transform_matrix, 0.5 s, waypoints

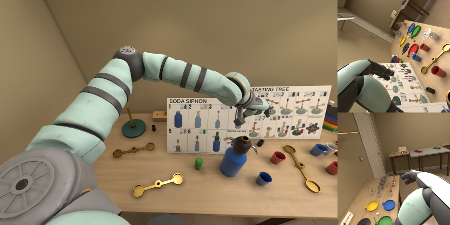R 501 -578 617, 80 24 -56, 29 -96 1, 81, tips 13 -31 89, 18 110 89, 3 110 91. L 551 -4 303, 33 -5 -94, -59 77 -24, 81, tips 12 10 103, 17 -88 105, 3 -89 106. Base. Head 34 38. Camera 98 48 644, 60 44 -66, 56 -83 -4
right matrix: 0.530 0.289 0.797 0.501 0.168 -0.957 0.236 -0.578 0.831 0.009 -0.556 0.617; gripper: 0.081; thumb: 0.013 -0.031 0.089; index: 0.018 0.110 0.089; middle: 0.003 0.110 0.091
left matrix: -0.738 -0.590 0.326 0.551 -0.637 0.769 -0.050 -0.004 -0.221 -0.245 -0.944 0.303; gripper: 0.081; thumb: 0.012 0.010 0.103; index: 0.017 -0.088 0.105; middle: 0.003 -0.089 0.106
base: 0.000 0.000 0.000
head: 0.601 0.671

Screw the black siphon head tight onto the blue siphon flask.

right matrix: 0.528 0.290 0.798 0.501 0.169 -0.957 0.236 -0.579 0.832 0.010 -0.555 0.617; thumb: 0.012 -0.031 0.089
left matrix: -0.442 -0.887 -0.136 0.501 -0.897 0.436 0.071 0.001 -0.003 0.153 -0.988 0.271; index: 0.017 -0.089 0.104
base: 0.000 0.000 0.001
